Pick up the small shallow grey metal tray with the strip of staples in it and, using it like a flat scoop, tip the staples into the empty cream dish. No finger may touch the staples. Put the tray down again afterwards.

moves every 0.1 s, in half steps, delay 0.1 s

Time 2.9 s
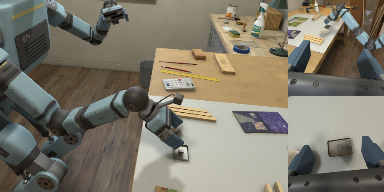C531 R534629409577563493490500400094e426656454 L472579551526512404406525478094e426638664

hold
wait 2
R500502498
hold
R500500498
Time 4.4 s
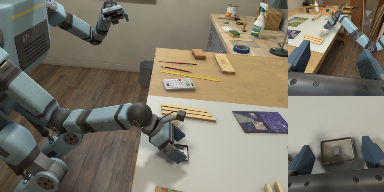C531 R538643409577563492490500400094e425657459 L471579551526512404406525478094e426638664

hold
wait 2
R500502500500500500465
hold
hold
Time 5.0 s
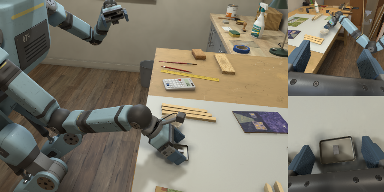C531 R538645409577563492490500400094e424658459 L471579551526512404406525478094e426638664

hold
hold
hold
R500492500
R500478500
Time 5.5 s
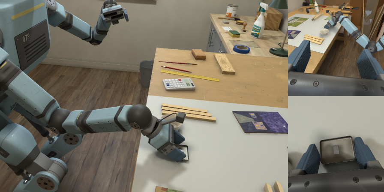C531 R538645409577563492490500400069e424658459 L471579551526512404406525478094e426638664

R500460504
R496448510e514488500
R490446522500496500500e510492502
R481456540500488504500
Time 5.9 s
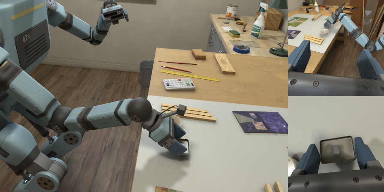C531 R537637410577563492490500400069e427656459 L471579551526512404406525478094e426638664

R475470554498478508500
R471484562498472510500
R469496566500470510500
R469502566500470510500
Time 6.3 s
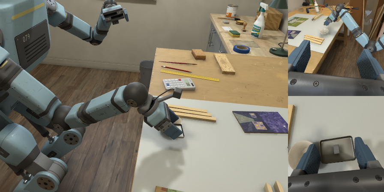C531 R532630421574567503505499400069e427656462 L471579551526512404406525478094e426638664

R471502562500470510500e490508504
R475502554500474510500
R479506544500478508500
R484504536500482506500
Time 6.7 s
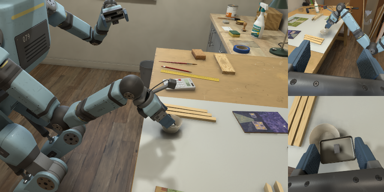C531 R526630434567572518526499403069e425657464 L471579551526512404406525478094e426638664

R488502524500488504500
R496502510
hold
R500500500
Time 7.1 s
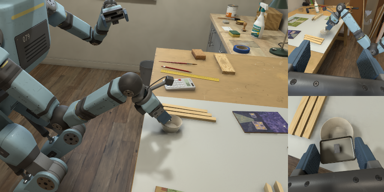C531 R523631439563574523535500406069e424658465 L471579551526512404406525478094e426638664

hold
R500498500498496504500
R504498496494488512500
R506498494492480518500
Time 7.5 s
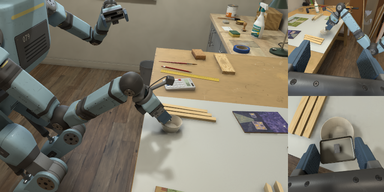C531 R523630439561576524537500407069e425658464 L471579551526512404406525478094e426638664

R506498494490476522500
R506496494488476522500
R506496494488476522500
R506498496486476522500
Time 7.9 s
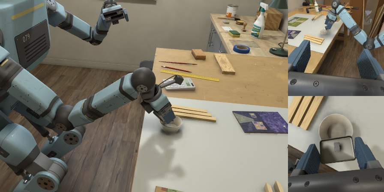C531 R525630438543587526553500415069e431652457 L471579551526512404406525478094e426638664

R508498496484474520500e515474418
R508498498484474520500e504472364
R506502494484476520500e502460358
R506504496484474518500e508448386
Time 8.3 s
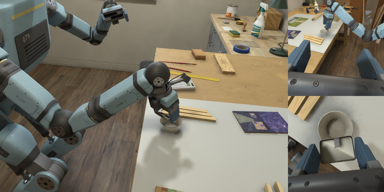C531 R526630437523595521569499427069e435646438 L471579551526512404406525478094e426638664

R506502500484474518500e511440414
R506500500482476516500e515438432
R508500500480476514500e519438448
R508502502480474514500e519440462
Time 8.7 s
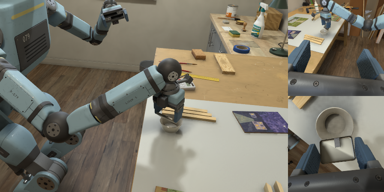C531 R528630437507599509581500442069e437633418 L471579551526512404406525478094e426638664

R508502504478474514500e518442472
R506502504478474512500e518448480
R506502502478476512500e516452486
R506502504476476510500e516450488
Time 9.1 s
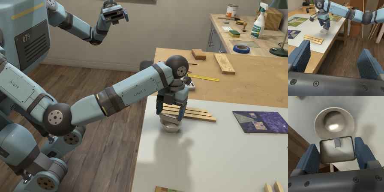C531 R529631437497600493591500459069e441620411 L471579551526512404406525478094e426638664

R506500504476474508500e516448488
R504500504476474508500e514446488
R504500506476476506500e514444490
R504500506474476504500e512446492
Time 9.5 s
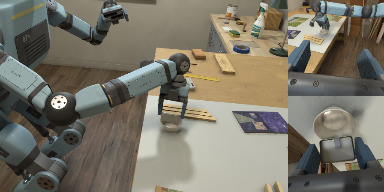C531 R530631438494596472598500478069e445609409 L471579551526512404406525478094e426638664

R504500504474474504500e512446494
R502500504476474504500e510458498
R502500504476476502500
R502500506476476500500
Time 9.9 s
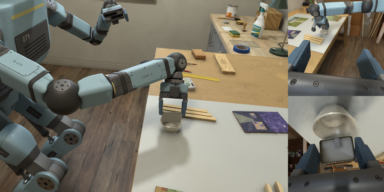C531 R531631439498588453600500497069e447598407 L471579551526512404406525478094e426638664

R502500506478478498500
R502500504482482498500
R500500502484486498500
R500500502490490500500
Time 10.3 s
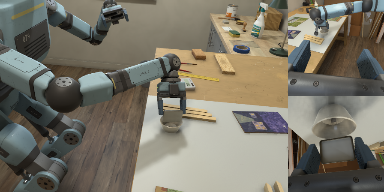C531 R531631440508580440599500513069e448596408 L471579551526512404406525478094e426638664

R500500502496496500500
hold
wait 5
R500500502
hold
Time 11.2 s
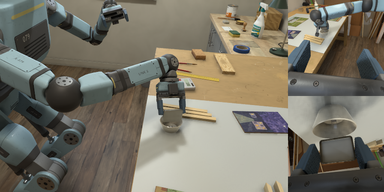C531 R531631441510578438599500516069e448596408 L471579551526512404406525478094e426638664

hold
hold
R502496494506506494500
R504492490514514486500e494496486
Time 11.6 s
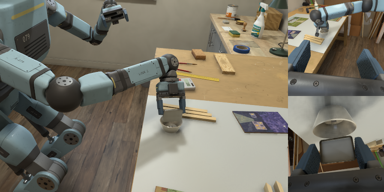C531 R531631441510578438599499515069e448596408 L472579551526512404406525478094e426638664

R506492486518520482500
R506490484520522482500
R506494482520522482500
R506494480520522480500
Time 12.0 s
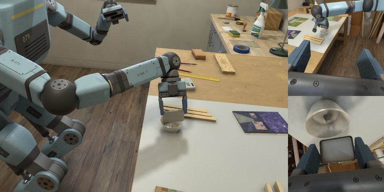C531 R533629437512585448599485499069e446596404 L471579551526512404406525478094e426638664

R506496480520522478500
R506496480520524480500
R506496480520524480500
R506496480522522480500
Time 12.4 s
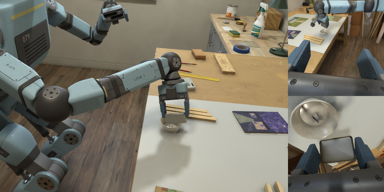C531 R534628433517590460593472478069e442599400 L471579551526512404406525478094e426638664

R506498478522522480500
R506498478520524480500
R504500478520522480500
R504498480520522480500e476512476
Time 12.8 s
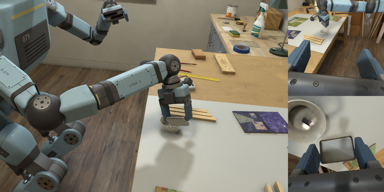C531 R536628428525592471583464457069e438603395 L471579551526512404406525478094e426638664

R504500478520522480500e476510476
R504500478520524480500
R504502478522524480500
R504502480522522480500
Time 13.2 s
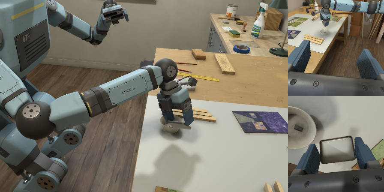C531 R536628424535592481567461437069e433606390 L471579551526512404406525478094e426638664

R504502480520522480500
R504504478520522480500
R502506480520522480500
R502506482520522478500e476568512
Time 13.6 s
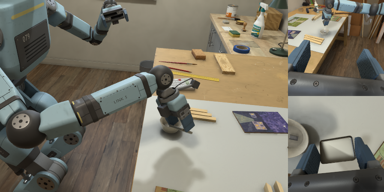C531 R537629419546588489549464421069e427611386 L471579551526512404406525478094e426638664

R504506482520524478500e479608544
R502512480520524480500e483614562
R502512480520524480500e485604572
R500514482520524480500e487594580
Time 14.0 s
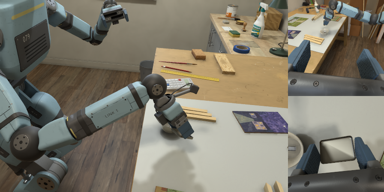C531 R538630415558581493529472408069e423630393 L472579551526512404406525478094e426638664

R500514486520524480500e489584586
R500516486520524480500e491574590
R500518488520524480500e493566594
R500518490518522480500e495556596
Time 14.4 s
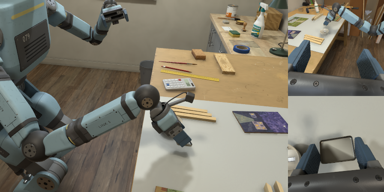C531 R538633411569572494508485401069e420648411 L472579551526512404406525478094e426638664

R500518494518520482500e497544592
R500518496516518484500e499534586
R500528496510514490500e497526572
R500538498504508496500e495518558
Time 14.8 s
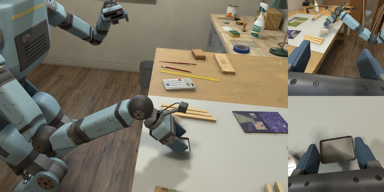C531 R538637409577564493492499400069e419659431 L471579551526512404406525478094e426638664

R500536498502502498500e495512542
R500528500e498508528
R500516502e498504516
hold
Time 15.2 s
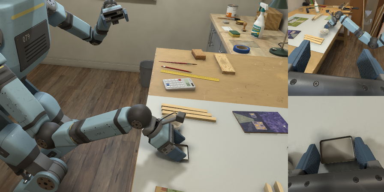C531 R538645409577563492490500400069e418662441 L471579551526512404406525478094e426638664

hold
hold
R500502500500500500525
hold
hold
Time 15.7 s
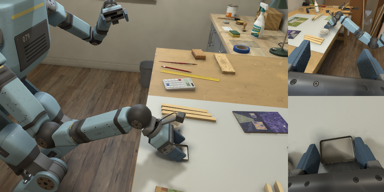C531 R538645409578563492490500401079e418662441 L471579551526512404406525478094e426638664

hold
R500494498e508498508
R500478500e518492524
R496460502e527484540
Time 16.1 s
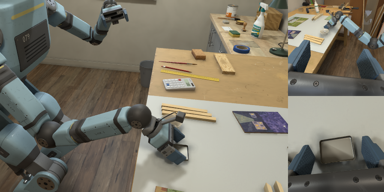C531 R538644409577563492490500401094e418662442 L471579551526512404406525478094e426638664

R490448502e533480554
R482438504e535476560
R472432504e535472562
R466432504e527474548
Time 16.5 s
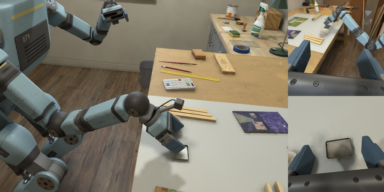C531 R534631409578563492490500400094e425658453 L472579551526512404406525478094e426638664

R462438503
R462448501
R468458504
R478472504
